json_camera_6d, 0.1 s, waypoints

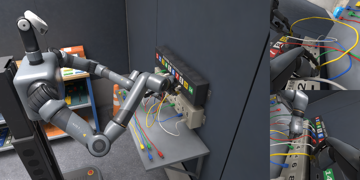R 209 10 1037, 61 56 56, 7 -74 67, 2, tips 16 35 123, 25 61 125, 6 45 63, -14 43 56. L 171 63 1245, 61 56 56, -56 -19 80, 2, tips 16 -34 123, 25 -60 125, 6 -45 64, -13 -42 57. Base. Camera 870, -4 -83 -55
{"right": {"position": [0.209, 0.010, 1.037], "rotation": [-0.787, 0.372, 0.493, 0.066, -0.743, 0.666], "gripper": 0.002, "thumb": [0.016, 0.035, 0.123], "index": [0.025, 0.061, 0.125], "middle": [0.006, 0.045, 0.063], "ring": [-0.014, 0.043, 0.056]}, "left": {"position": [0.171, 0.063, 1.245], "rotation": [-0.559, 0.805, -0.198, -0.562, -0.193, 0.804], "gripper": 0.002, "thumb": [0.016, -0.034, 0.123], "index": [0.025, -0.060, 0.125], "middle": [0.006, -0.045, 0.064], "ring": [-0.013, -0.042, 0.057]}, "base": [0.000, 0.000, 0.000]}

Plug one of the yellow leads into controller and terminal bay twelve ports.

{"right": {"position": [0.213, 0.010, 1.038], "rotation": [-0.784, 0.371, 0.497, 0.068, -0.745, 0.664], "gripper": 0.000, "thumb": [0.018, 0.048, 0.119], "index": [0.024, 0.047, 0.120], "middle": [0.006, 0.045, 0.063], "ring": [-0.013, 0.043, 0.056]}, "left": {"position": [0.178, 0.061, 1.247], "rotation": [-0.557, 0.807, -0.197, -0.565, -0.194, 0.802], "gripper": 0.000, "thumb": [0.018, -0.047, 0.119], "index": [0.024, -0.047, 0.120], "middle": [0.006, -0.045, 0.064], "ring": [-0.013, -0.042, 0.057]}, "base": [0.000, 0.000, 0.000]}
